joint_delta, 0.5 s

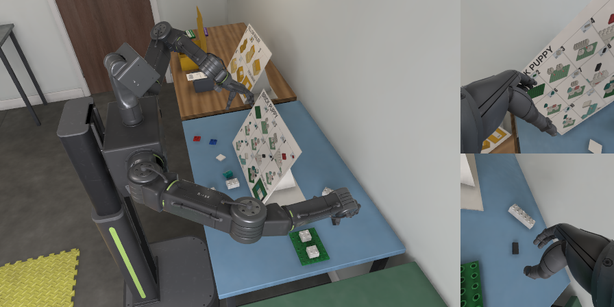R joints 85 41 -97 53 116 -48 -39, 673 -283 76, 0 0 -100, 75 66 0, 46, tips 12 10 104, 20 68 105, 6 68 106, -8 34 55, -18 33 50. L joints 144 57 -126 134 82 -69 75, 436 189 266, 0 0 -100, -100 0 0, 81, tips 13 10 103, 18 -89 104, 3 -90 105, -11 -90 102, -24 -88 86. Torso joints 652. Base. Camera 207 -923 1020, 12 74 -66, 98 -21 -6

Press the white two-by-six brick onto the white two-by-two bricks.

R499505502503502500497499t500500500i500500500m500500500r500500500l500500499 L502494503503502498506500 B538606518
